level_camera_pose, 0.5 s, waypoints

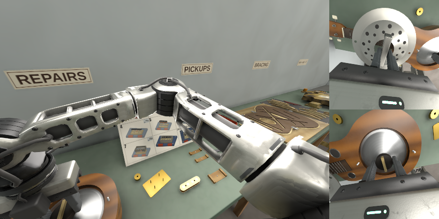R -235 325 121, 0 100 0, 91 0 42, 45. L -448 269 22, 0 100 0, 90 0 43, 17. Base. Camera 441, 0 45 89, 100 0 0
R441581280500600500591500542045 L388567255500600500590500543017 B500500500

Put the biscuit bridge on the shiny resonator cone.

R441583280500600500591500542035 L388567255500600500590500543000
